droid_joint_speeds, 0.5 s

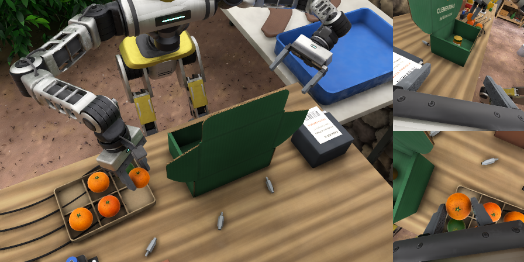R joints 100 48 -84 78 -84 87 -8, 559 -262 963, 24 19 -95, 63 -77 0, 51. L joints 40 76 -24 108 -49 64 -49, 431 237 995, 29 -85 -45, -94 -33 1, 110. Torso joints 292. Camera 1004 -308 1724, -55 24 -80, 39 92 2

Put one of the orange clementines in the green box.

[0.05, -0.05, 0.02, 0.01, 0.01, 0.05, 0.06, 0.57, 0.00, 0.00, 0.00, 0.00, 0.00, 0.00, 0.00, 0.00, 0.000]
